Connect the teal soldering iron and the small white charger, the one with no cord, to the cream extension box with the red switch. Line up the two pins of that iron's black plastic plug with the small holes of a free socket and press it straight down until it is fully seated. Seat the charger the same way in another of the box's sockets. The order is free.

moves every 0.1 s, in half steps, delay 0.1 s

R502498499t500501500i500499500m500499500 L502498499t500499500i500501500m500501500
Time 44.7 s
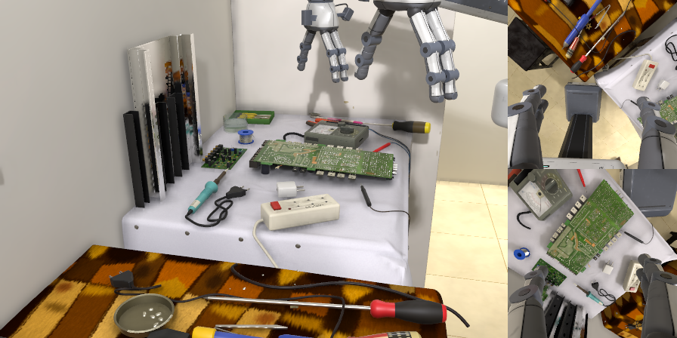C522 R538560538500600500548500412126t500425646i512574647m488574647e562506530 L550541416501600500451500587126t500575645i512426647m488426647e573487417

R498506491500502502500t500509500i500491500m500491500 Lt500491500i500509500m500509500
R493522478501504506500t500512500i500488500m500488500 Lt500488500i500512500m500512500
R483546457502510511500t500511499i500489499m500489499 Lt500489500i500511500m500511500
R473568438500514516500t500508499i500490499m500490499 Lt500492500i500511500m500511500
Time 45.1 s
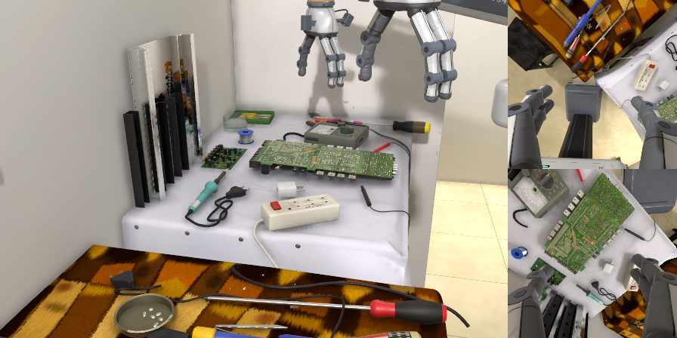C522 R536566533495600501545503411107t500437646i512562647m488562647e562510525 L550541416501600500451500587108t500563646i512438647m488438647e573487417

R467582429497518520500t500506500i500489500m500489500 Lt500494500i500511500m500511500
R468586427497520522500t500506500i500488500m500488500 Lt500494500i500511500m500511500
R467588429495520521500t500506500i500488500m500488500 Lt500494500i500511500m500511500
R467588431493522521500t500507500i500488500m500488500 Lt500493500i500511500m500511500
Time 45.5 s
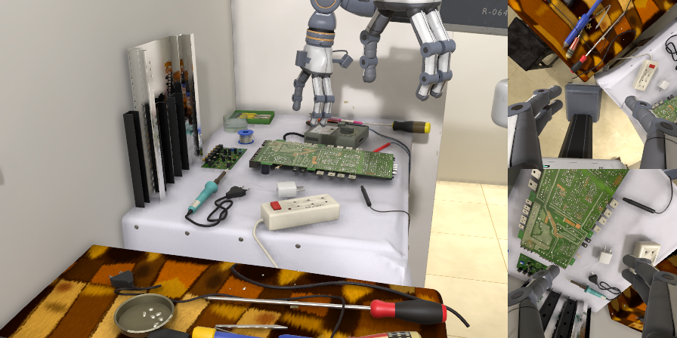C522 R528585518481598500531506405086t500445646i512548647m488548647e565527513 L550541416501600500451500587087t500556646i512451647m488451647e573487417

R469590441491524521500t500508500i500488500m500488500 Lt500492500i500511500m500511500
R472592454490526518500t500509500i500490500m500490500 Lt500492500i500512500m500512500
R478578472490524516500t500509500i500495500m500495500 Lt500491500i500512500m500512500
R487552487491518510500t500509500i500497500m500497500 Lt500491500i500511500m500511500
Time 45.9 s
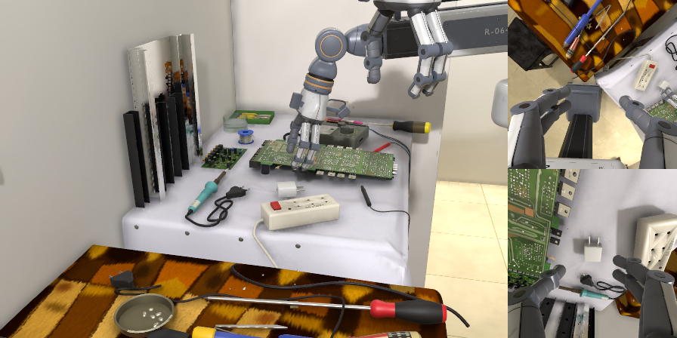C522 R521605508468595498512502401064t500455646i512536647m488536647e566544506 L550541416501600500451500587064t500546646i512465647m488465647e573487417

R495526495495510505500t500509500i500498500m500498500 Lt500491500i500505500m500505500
R498508500497504503500t500504500i500495500m500495500 Lt500489500i500504500m500504500
Rt500515497i500486497m500486497 Lt500488500
R502496500t500504500i500497500m500497500 Lt500491498i500510498m500510498
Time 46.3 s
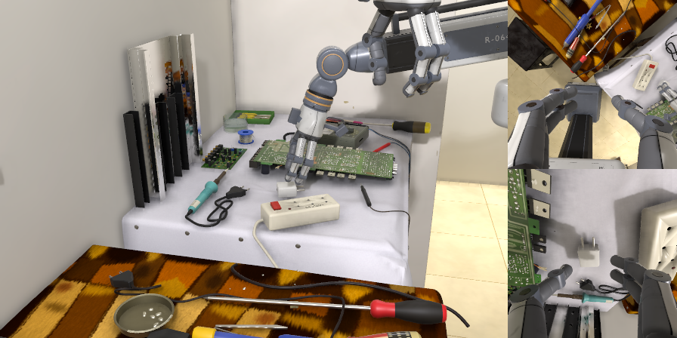C522 R520609507466594497507500400053t500462646i512532647m488532647e566547506 L550541416501600500451500587047t500535646i512471647m488471647e573487417

Rt500500501i500504501m500504501 Lt500496500i500501500m500501500
Rt500496501 Lt500499500i500499500m500499500
hold
Rt500499500i500502500m500502500
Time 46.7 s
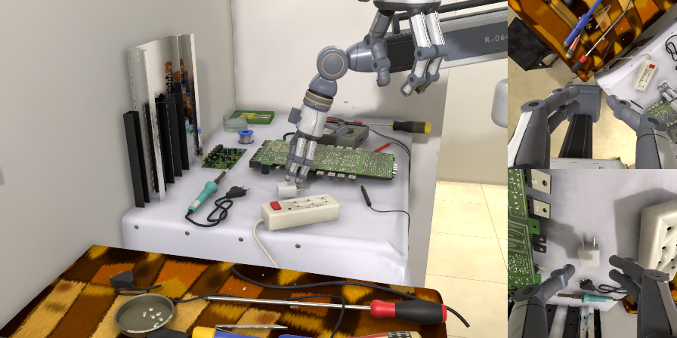C522 R520609507466594497507500400050t500466646i512533647m488533647e566547506 L550541416501600500451500587039t500529646i512473647m488473647e573487417

hold
hold
L502496500
R502494499 L504494501
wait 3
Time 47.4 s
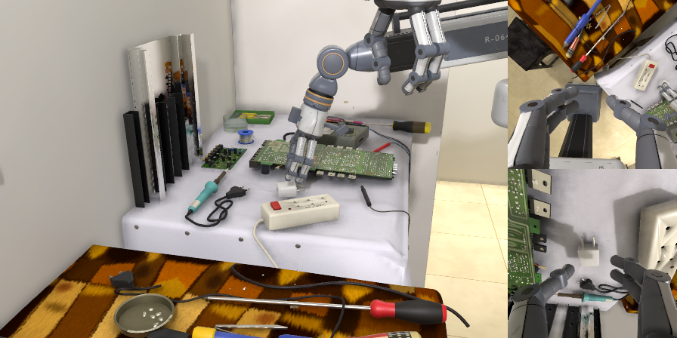C522 R520608507466594497507500400051t500465646i512534647m488534647e566547506 L550540416501600500451500587039t500529646i512473647m488473647e573486417

R497510505
R492524508500502500500
R490534506
R491536502
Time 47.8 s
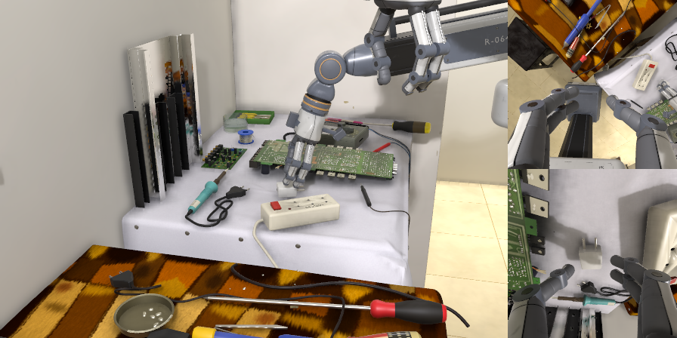C522 R518613508466594498507500400051t500465646i512534647m488534647e564551507 L550540416501600500451500587039t500529646i512473647m488473647e573486417

R494530501
R496518499
hold
hold
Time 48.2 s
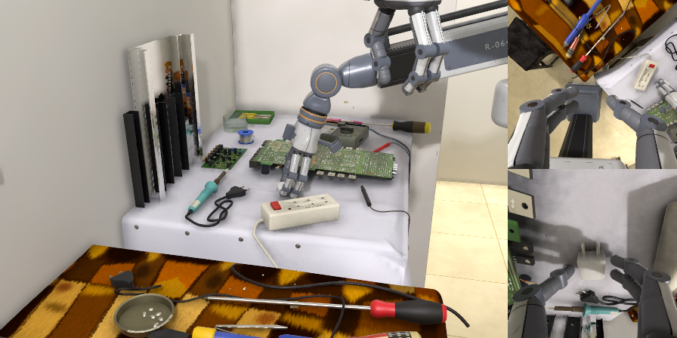C522 R517618508466594498506500400051t500465646i512534647m488534647e563555507 L550540416501600500451500587039t500529646i512473647m488473647e573486417

Rt500504500i500495500m500495500
Rt500512500i500488500m500488500
Rt500512500i500488500m500488500
Rt500504499i500496499m500496499
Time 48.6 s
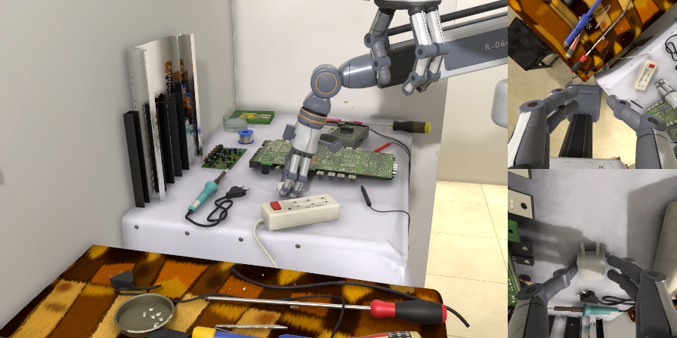C522 R517618508466594498506500400035t500473646i512526647m488526647e563555507 L550540416501600500451500587039t500529646i512473647m488473647e573486417

Rt500515494i500488496m500488496
R502498500t500529487i500478492m500478492
Rt500535482i500473489m500473489
Rt500534483i500473489m500473489
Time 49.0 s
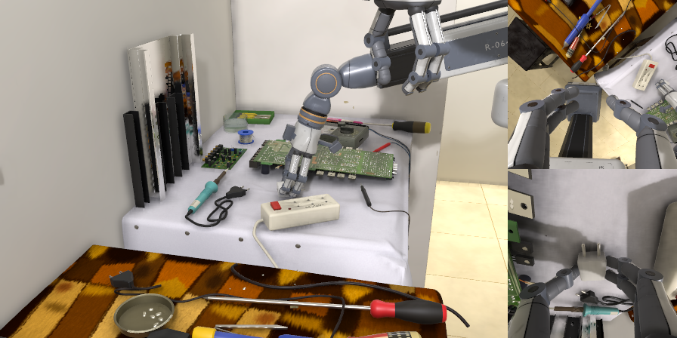C522 R517618508466594498506500400031t500476644i512525646m488525646e563555507 L550540416501600500451500587039t500529646i512473647m488473647e573486417

Ri500472489m500471489
Ri500471489
hold
R502494499500498500500 L502500500502502500500
R504484499499492498500 L500512510508506500500
R507470497497482497500 L495528521518512500500
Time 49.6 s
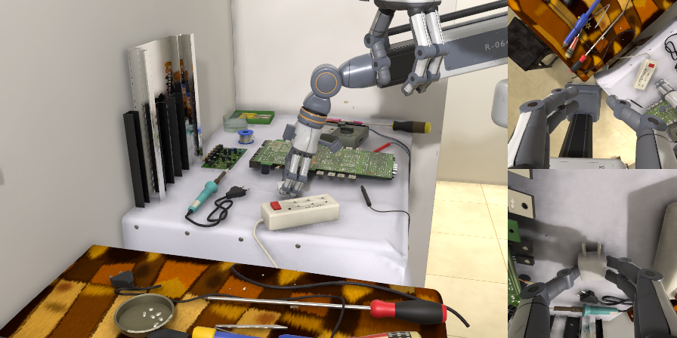C522 R517618508466594497508500400031t500476644i512524646m488524646e563555507 L550541416501600501452499588039t500529646i512473647m488473647e573487417

R515456487493468496500 L490550535534522502500
R525446473491458496500 L485568548547528503500
R534446461490454498500 L481576553552528504500
R538450453490454500500 L481578555556524507500
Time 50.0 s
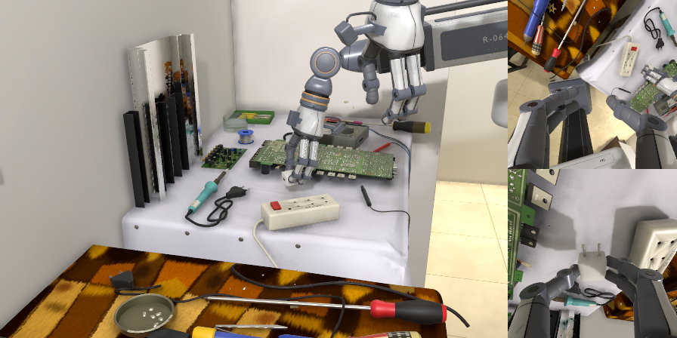C522 R522607503472594482537493407031t500476644i512524646m488524646e564546510 L546556428503594533470470590039t500529646i512473647m488473647e569502410

R540456452490454500500 L483578556557520509500
R541458450489454502500 L484578560557518509500
R541458450489454504500 L483578562557514509500
R541460450488454505500 L483576562559510510500
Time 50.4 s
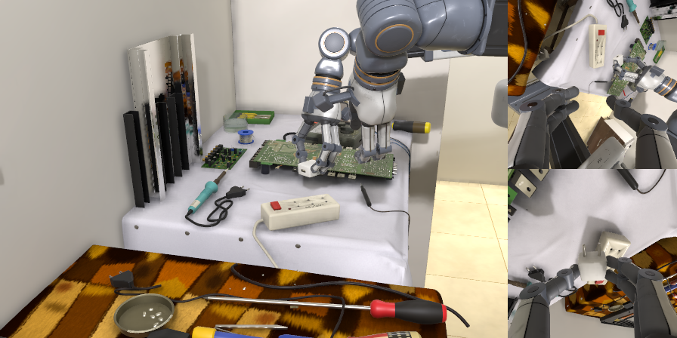C522 R530599493478592469563488423031t500476644i512524646m488524646e568541509 L543571440504576565483437576039t500529646i512473647m488473647e566520405

R540464452488456507500 L485572564559506510500
R537466455488460507500 L488568569559502510500
R526474467490470506500 L491558574557500511500
R517484479495480503500 L493544572553500512500
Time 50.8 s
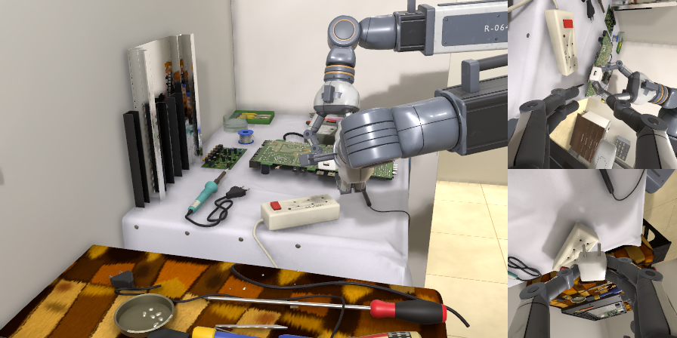C522 R538591482486588455585487449031t500476644i512524646m488524646e572536506 L539587457502537593492407537039t500529646i512473647m488473647e562558404

R508490492498490501500 L499528557539500509500
L501514537523498505500
R502498500 L502504517
L503498505
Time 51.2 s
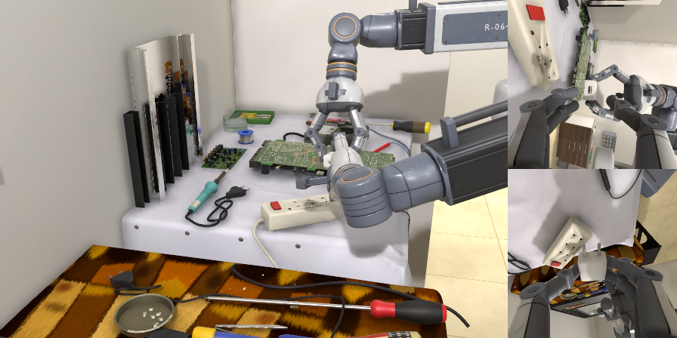C522 R539590481488588453587487453031t500476644i512524646m488524646e572536506 L538591466500518598496402518039t500529646i512473647m488473647e562571408

L502498500500500500500
hold
R502496499
hold
L502496499
hold
L504498501
L505504512498500501500
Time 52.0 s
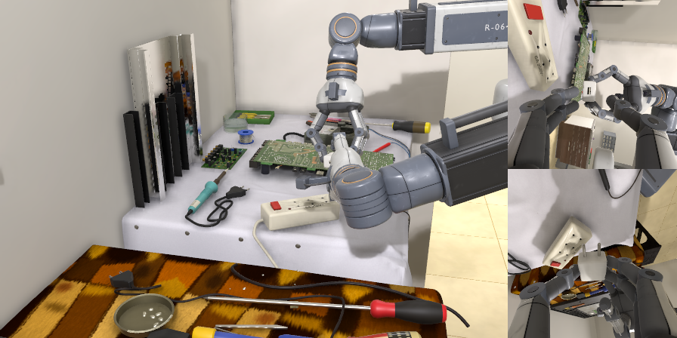C522 R539591481488588453587487453031t500476644i512524646m488524646e572536506 L538591466500518598496402518039t500529646i512473647m488473647e562571409

L509510525497500503500
L506510534
L503506538
L503504531
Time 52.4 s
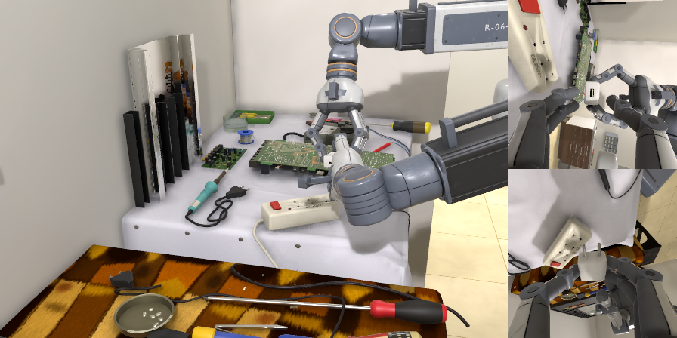C522 R539590481488588453587487453031t500476644i512524646m488524646e572536506 L539593471500519598497402519039t500529646i512473647m488473647e563573413

L502502519
hold
hold
Lt500495500i500504500m500504500
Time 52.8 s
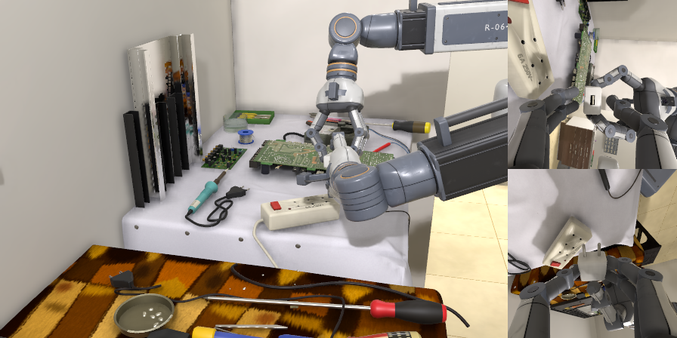C522 R539591481488588453587487453031t500476644i512524646m488524646e572536506 L539594475500519598497402519039t500529646i512473647m488473647e563573417

Lt500488500i500512500m500512500
L502496500t500488500i500512500m500512500
Lt500496499i500503499m500503499
Lt500485494i500511496m500511496
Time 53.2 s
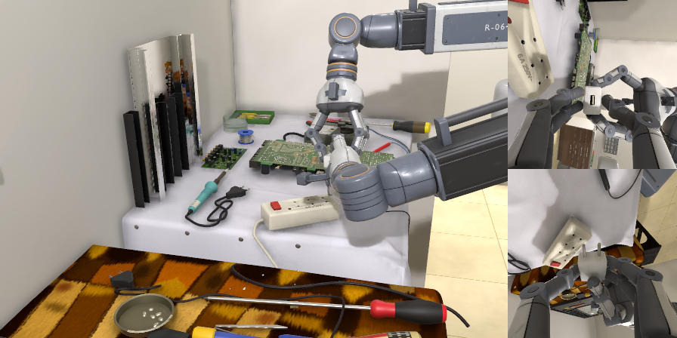C522 R539590481488588453587487453031t500476644i512524646m488524646e572536506 L539594475500519598497402519021t500520646i512481647m488481647e563573417

Rt500533485i500471488m500471488 Lt500473486i500521491m500521491
R502498500 Lt500466480i500527487m500527487
Lt500468481
Lt500468481i500527487m500527487
Lm500527488
hold
Rt500525490i500478492m500478492
Rt500509497i500492498m500492498
Rt500499500i500501500m500501500
Rt500498500i500502500m500502500
Rt500497500i500503500m500503500
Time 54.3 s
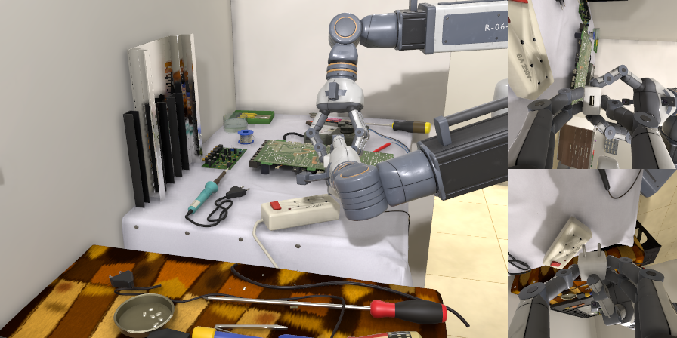C522 R539591481488588453587487453035t500474644i512526646m488526647e572536506 L539594476500519598497402519017t500517644i512482646m488482646e563573417

Rt500496500i500503500m500503500
Rt500492501i500508500m500508500
Rt500493501m500506500
Rt500495501i500505500
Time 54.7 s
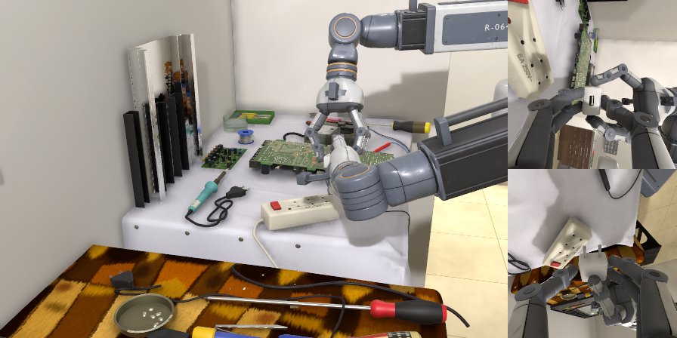C522 R539591481488588453587487453046t500468645i512532647m488532647e572536506 L539594475500519598497402519017t500517644i512482646m488482646e563573417

Rt500497500m500502500
R502494500
R504484507
R505472515498500500500
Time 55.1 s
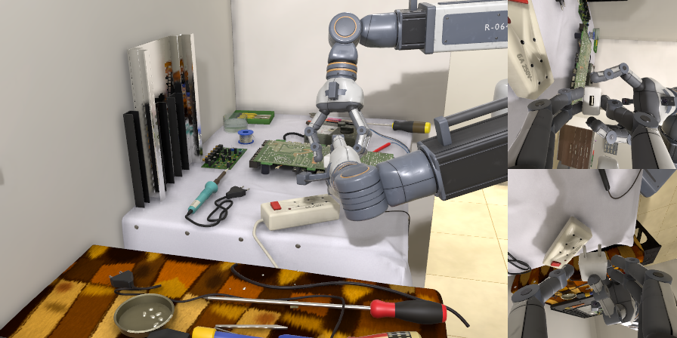C522 R539589481488588453587487453053t500464645i512535646m488535647e572535506 L539594475500519598497402519017t500517644i512482646m488482646e563573417

R504466526493500494500
R504472536487500487500 L502498500498500501500
R497502549484502482500 L500498502489502514500
R490530551484504482500 L499500504479504528500
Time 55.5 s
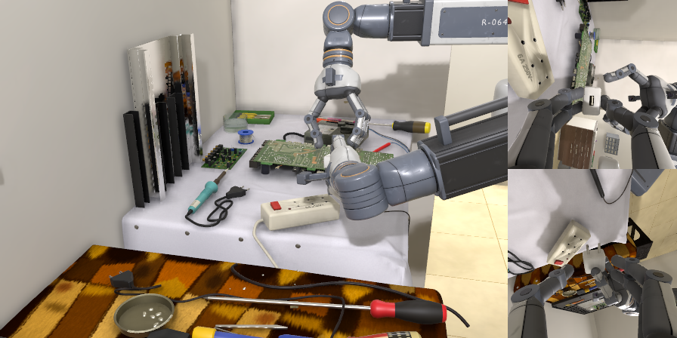C522 R539586489495584446585476454053t500464645i512535646m488535647e568534516 L539594476500523597501403523017t500517644i512482646m488482646e563572417

R492532541487504485500 L496502507464512547500
R496520526492504490500 L494504509452520563500
R500508510 L491504510447528570500
L493506511445534569500
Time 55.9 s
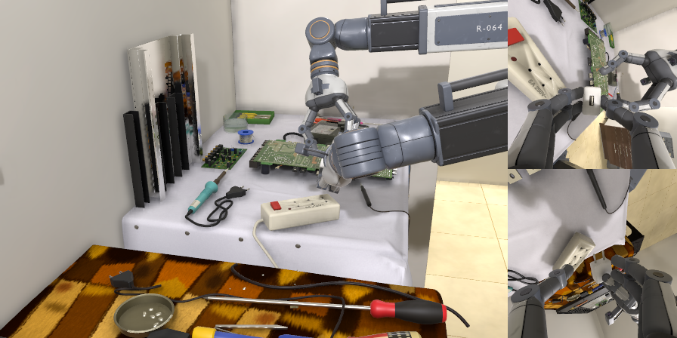C522 R538591495500580440582466454054t500464645i512535646m488535647e563540524 L537596477497552585545424548017t500517644i512482646m488482646e564558425

R502498500 L496506509446540565500
L496504509445544561500
L498506508448548556500
L501506506452548548500
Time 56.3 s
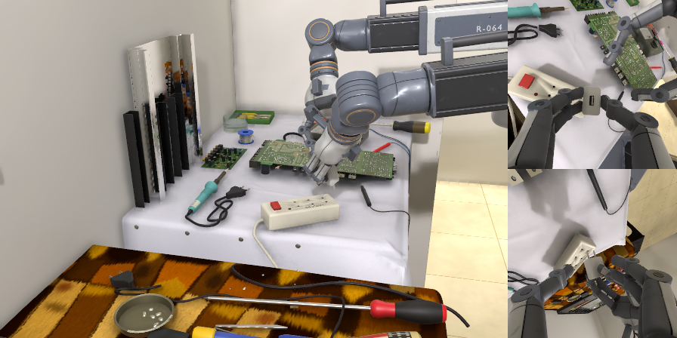C522 R538591495500581441582466453054t500464645i512535646m488535647e563540524 L536598479491577564582469549017t500517644i512482646m488482646e566549435

R502496499 L501504502463536534500
L501500502477522521500
L502500500489510510500t500469483i500528487m500528487
L502498499497504503500
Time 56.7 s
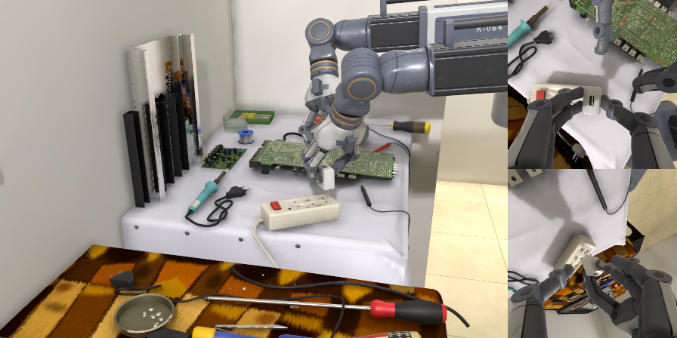C522 R538591495500581441582466453054t500464645i512535646m488535647e563540524 L536600479486587546595500531017t500517644i512482646m488482646e569543446

L502498499
hold
hold
L501502502499498504500
L501506502498498508500
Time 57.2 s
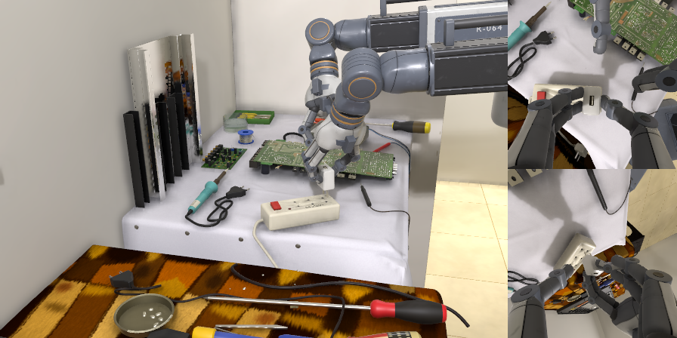C522 R538591495500581441582466453054t500464645i512535646m488535647e563540524 L536600479486587546595500530017t500517644i512482646m488483646e569543446

L503508503
L502506500
L502506499
L502506499
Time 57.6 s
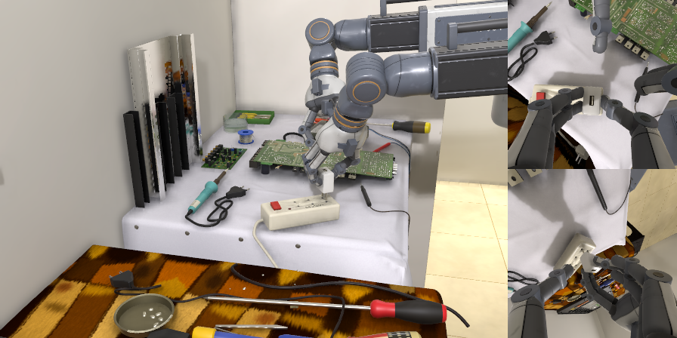C522 R538591495500581441582466453054t500464645i512535646m488535647e563540524 L536602480482587545595503531017t500517644i512482646m488483646e571545447

L502506499
L500506498
hold
hold
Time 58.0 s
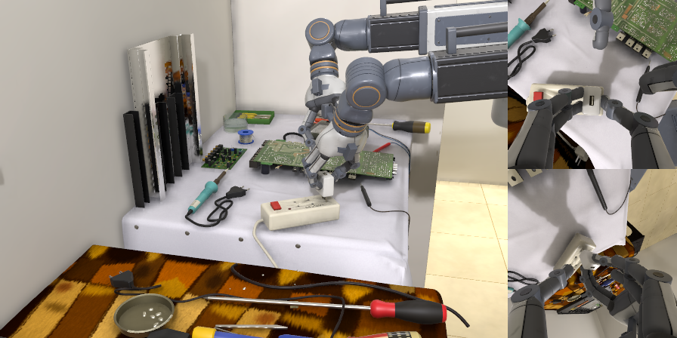C522 R538591495500581441582466453054t500464645i512535646m488535647e563540524 L536604479482587546595503531017t500517644i512482646m488483646e571547447

hold
L502506500
L502512500
L502516499
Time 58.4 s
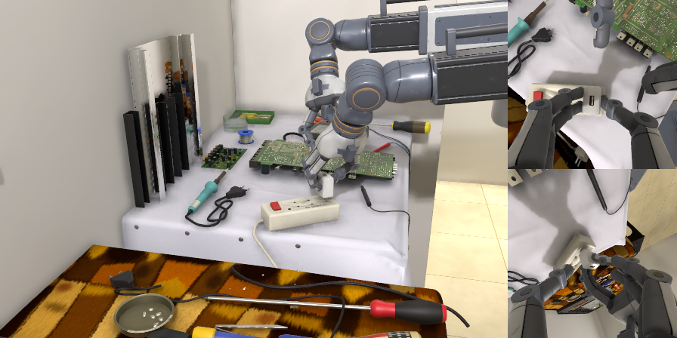C522 R538591495500581441582466453054t500464645i512535646m488535647e563540524 L536605480482587546595503531017t500517644i512482646m488483646e571547447

L502520499
L502520500
L502522500
L502524500
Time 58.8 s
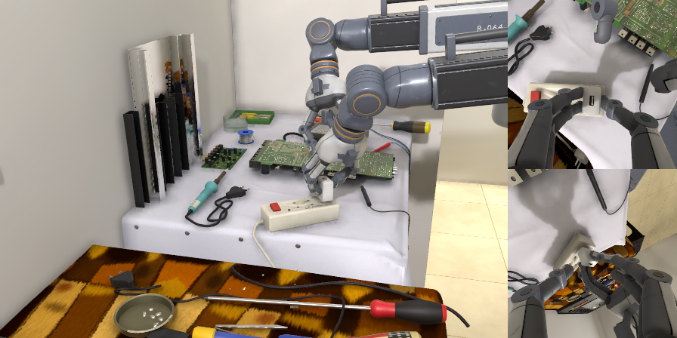C522 R538591495499581441582466453054t500464645i512535646m488535647e563540524 L536607479481587546595504531017t500517644i512482646m488483646e571549447

L502526500t500468481i500527488m500527488
L502522500
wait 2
Rt500503500i500498500m500498500 L502520500
Rt500514497i500489498m500489498 L502524500
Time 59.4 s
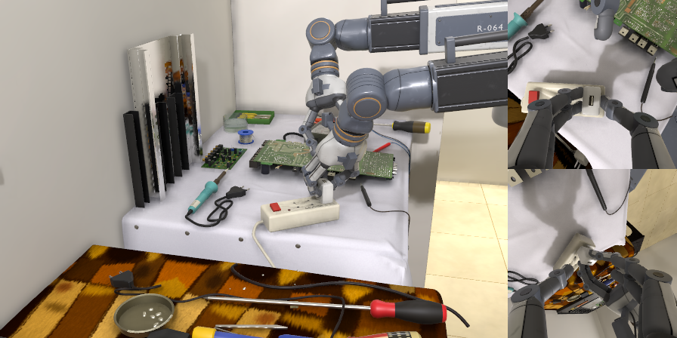C522 R538591495499581441582466453054t500464645i512535646m488535647e563540524 L536608479481587546595504531017t500516644i512482646m488482646e571550447

Rt500504500i500497500m500497500
Rt500514497i500488498m500488498 L502522500499500498500t500475488i500521492m500521492
Rt500495502i500503501m500503501 L502510500t500491497i500508498m500507498
Rt500494501 L502500500500502500500t500501500i500499500m500499500
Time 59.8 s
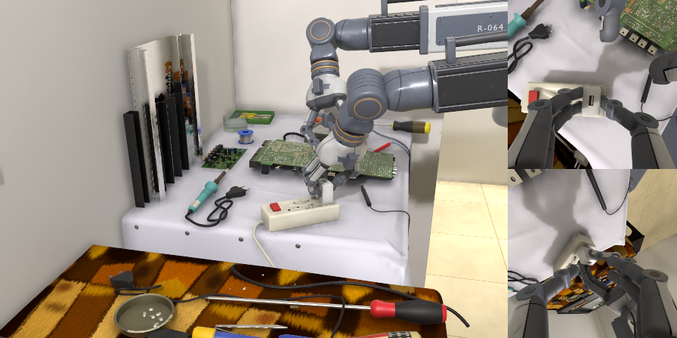C522 R538591495499581441582466453033t500476644i512526645m488526645e563540524 L536608479481587546595504531017t500516644i512482646m488482646e571550447

L502498500t500502500i500498500m500499500
L502496499t500500499i500501500m500501500
L504478493t500501500i500499500m500499500
R498498500 L508456483
